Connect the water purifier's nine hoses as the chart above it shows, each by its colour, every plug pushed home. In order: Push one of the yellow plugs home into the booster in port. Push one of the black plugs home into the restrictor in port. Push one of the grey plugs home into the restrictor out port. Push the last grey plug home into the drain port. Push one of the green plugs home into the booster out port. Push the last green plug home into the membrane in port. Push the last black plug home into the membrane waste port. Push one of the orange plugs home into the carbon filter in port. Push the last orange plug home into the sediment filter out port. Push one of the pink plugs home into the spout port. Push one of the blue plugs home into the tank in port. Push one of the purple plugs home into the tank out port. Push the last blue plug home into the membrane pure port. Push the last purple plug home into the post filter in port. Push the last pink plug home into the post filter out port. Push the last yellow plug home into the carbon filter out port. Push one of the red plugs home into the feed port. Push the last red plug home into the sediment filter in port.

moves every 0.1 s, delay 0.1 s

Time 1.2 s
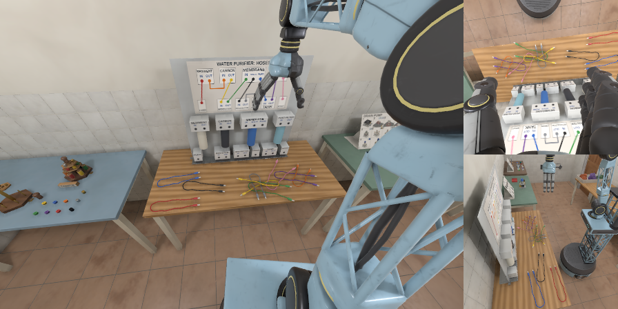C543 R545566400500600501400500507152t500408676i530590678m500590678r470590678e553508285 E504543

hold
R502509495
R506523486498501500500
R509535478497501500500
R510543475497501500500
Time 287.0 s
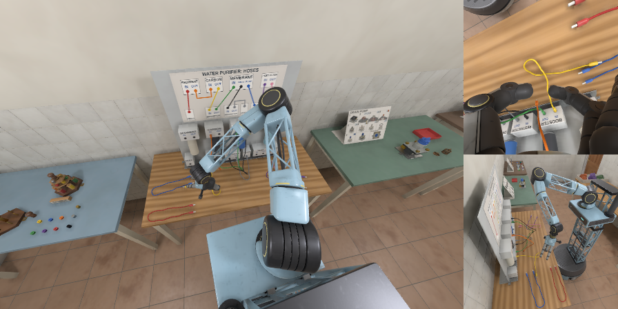C550 R460727373500597525404493526024t500475658i530625657m500523660r470619662e545592393 E484550

R500490502488487500500e512479492
R500492503486485500500e507478491
R498494504485484499500e512491496
R499495504486483499500e517508501
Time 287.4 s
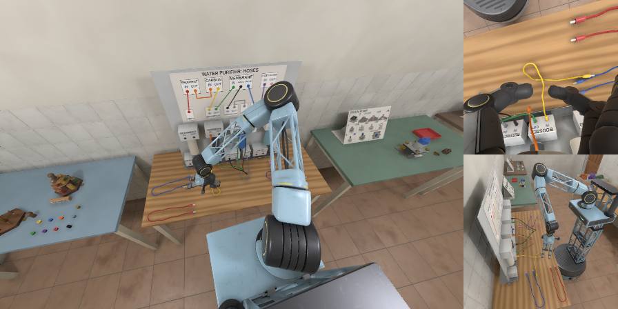C550 R459724373497600509400497508024t500475658i530625657m500523660r470619662e549584390 E484550

R501497505487482500500e518518504
R501498505487481499500e515523506
R501499504487479499500e511528507
R502502505487476499500e506529507
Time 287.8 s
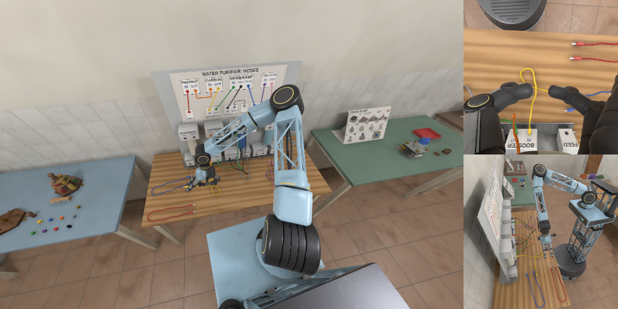C550 R459722374498600491401497485024t500475658i530625657m500523660r470619662e556590391 E484550

R503503506488474499500e500528507
R505504506488471498500e493528507
R505505506488468498500e486527507
R505506506489466497500e479524507
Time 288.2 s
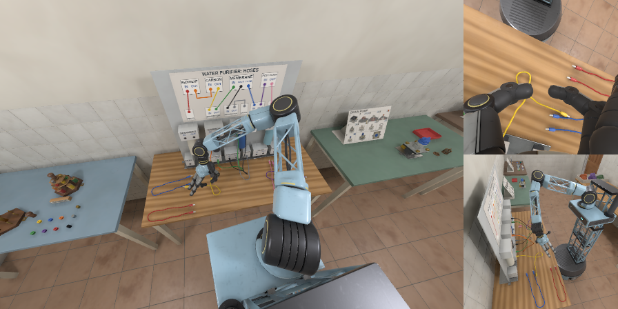C550 R461722376507596473414492450024t500475658i530625657m500523660r470619662e557602394 E484550

R506507507490465496500e473519506
R507507507491465495500e467515505
R507508508493465494500e465512504
R507508509495464493500e462507502
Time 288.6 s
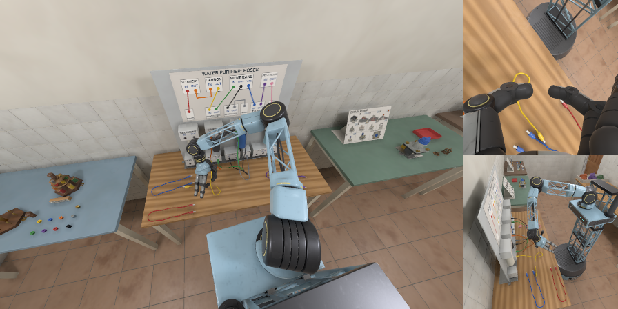C550 R465725379529589466454481413024t500475658i530625657m500523660r470619662e547611397 E484550

R507509510497463493500e462502500
R508509512499463493500e466500499
R509508514500463494500
R509510517501463495500
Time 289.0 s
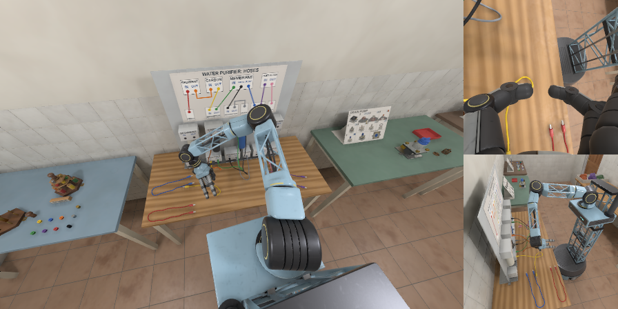C550 R469729384552584482504477403024t500475658i530625657m500523660r470619662e533614397 E484550

R509511520503463496500e481492497
R509512522505463496500e485492497
R510513522506463497500e488490497
R509515522508463497500e488490497
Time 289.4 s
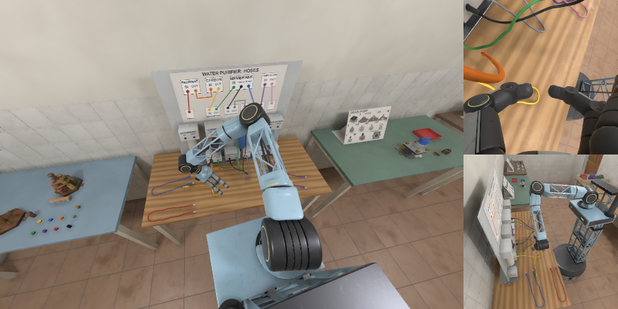C550 R473733393558580515553476419024t500475658i530625657m500523660r470619662e525611396 E484550

R507517522510464497500e487492497
R506520521514466497500e482499497
R505522518518469497500e478508498
R502524514522472498500e469521497
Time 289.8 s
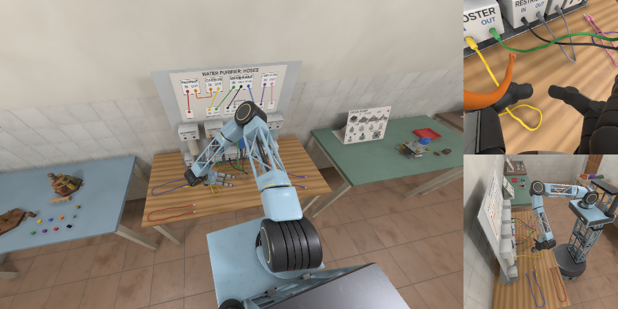C550 R476741404545571554586480453024t500475658i530625657m500523660r470619662e519609395 E484550

R500526511525474499500e462536495
R498527510527477501500e459550492
R498527511528481503500
R498523515523486503500e461548486
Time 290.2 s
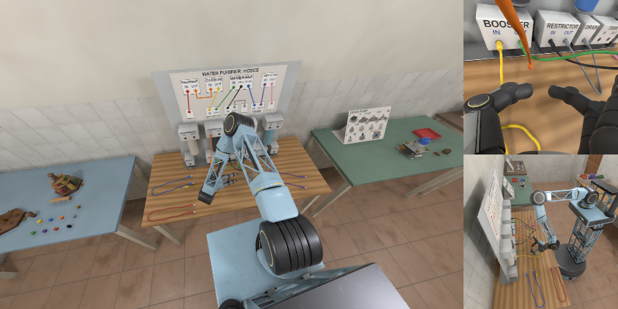C550 R476752410520545587598488483024t500475658i530625657m500523660r470619662e505623394 E484550

R499517520514491502500e462523485
R500509517507496502500e473507489
Re488502495
R500500501
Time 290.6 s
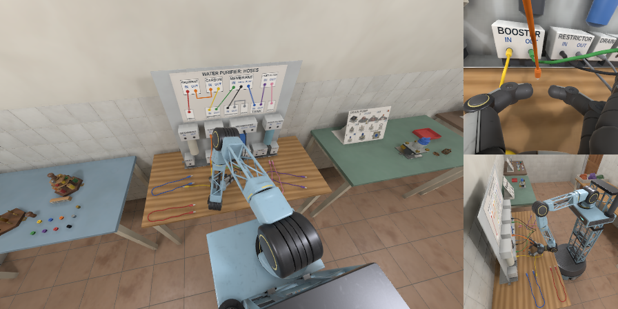C550 R476759418506523597600493495024t500475658i530625657m500523660r470619662e490635388 E484550

hold
hold
R499501509501501500500e489498495
R498503521502502499500e474496488
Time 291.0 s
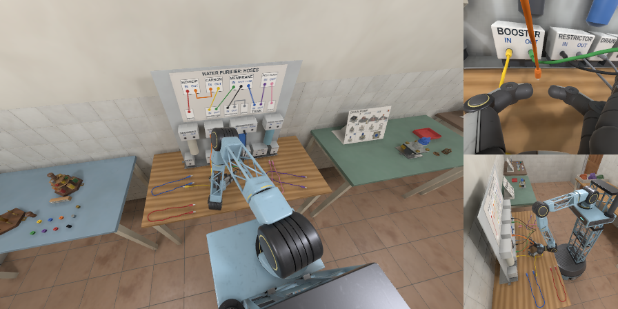C550 R476758418506523597600493495024t500475658i530625657m500523660r470619662e489635388 E484550

R497502524502502499500e471495486
R498500522502502499500e474493487
R500497519e479491489
R500495517500501500500e487491493
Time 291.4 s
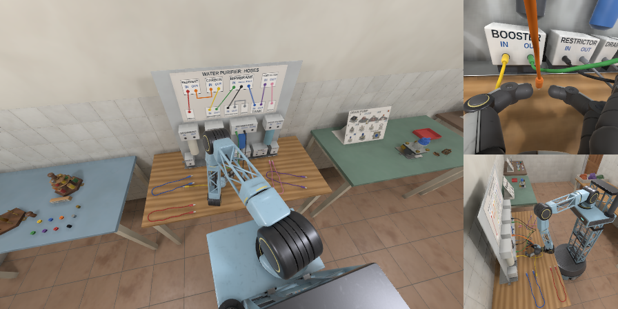C550 R476759426509520598599493493024t500475658i530625657m500523660r470619662e479633383 E484550

R500495511e496492498
Re498496499
hold
R500500500
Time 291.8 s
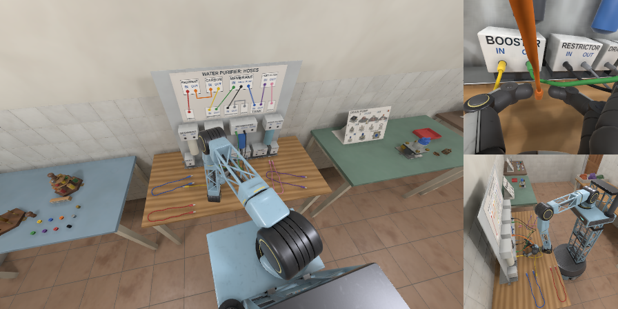C550 R475758432509520598599493492024t500475658i530625657m500523660r470619662e475631381 E484550

hold
hold
hold
R501500500
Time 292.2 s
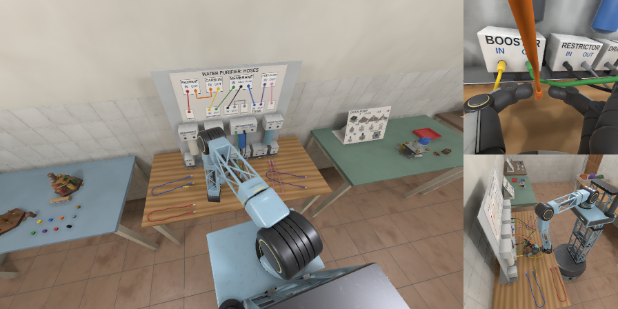C550 R475758432509520598599493492024t500475658i530625657m500523660r470619662e475631381 E484550

hold
hold
hold
R499501498
R498502497
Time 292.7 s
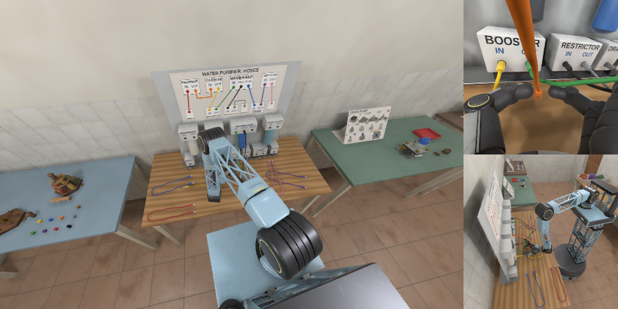C550 R476758432509520598599493492024t500475658i530625657m500523660r470619662e475631381 E484550

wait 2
R500500500
hold
R500501500
R501503502
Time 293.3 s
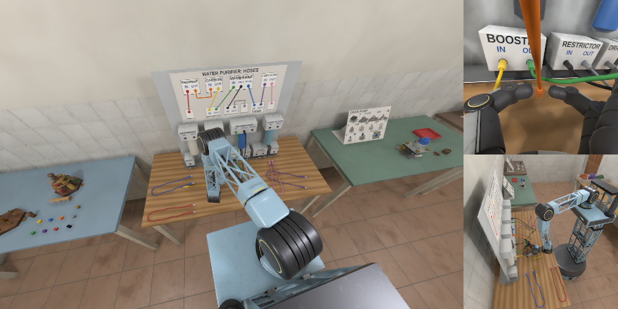C550 R475758432510520598599493492024t500475658i530625657m500523660r470619662e474631381 E484550

R501506504
R501504504
R500501502
hold
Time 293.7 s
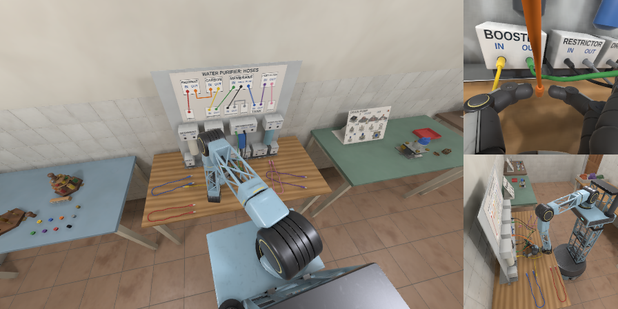C550 R475760433509520598599493492024t500475658i530625657m500523660r470619662e475633381 E484550

Rt500500499
Rt500502499m500499500
Rt500505500m500495500
hold
Rm500495500
Rt500503500m500495500
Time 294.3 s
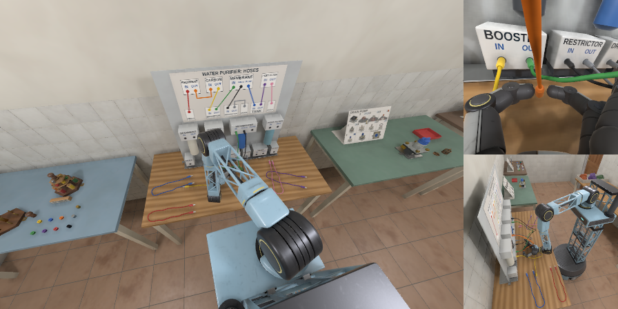C550 R475760433509520598599493492019t500478658i530625657m500520660r470619662e474633381 E484550

Rt500503500m500495500
Rt500504500m500495500
Rt500503498i500499501m500494497r500505496
Rt500510494i500494505m500483490r500502498
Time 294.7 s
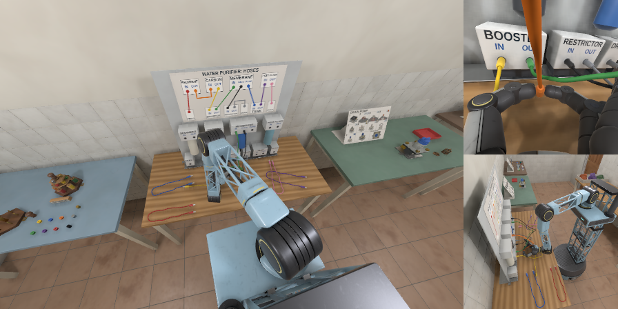C550 R475760433509520598599493492012t500480658i530625657m500516660r470619662e474633381 E484550

Rt500517489i500493506m500474482r500498502
Rt500518489i500493506m500472481r500493505
Ri500492506m500473483r500493505
Ri500492506r500493505
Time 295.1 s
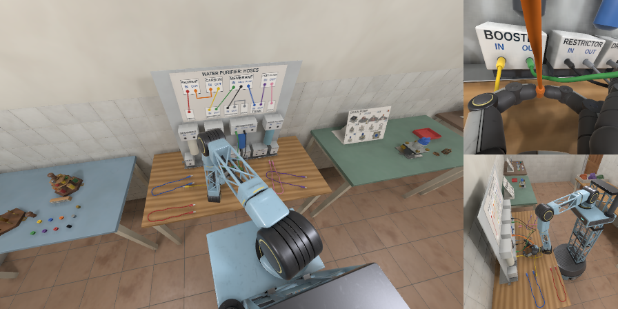C550 R475760433509520598599493492008t500482657i530620661m500514659r470618663e474633381 E484550

Ri500492506r500492505
Ri500492505r500492505
Ri500493504
R500501499t500511493i500500499m500481488r500502499
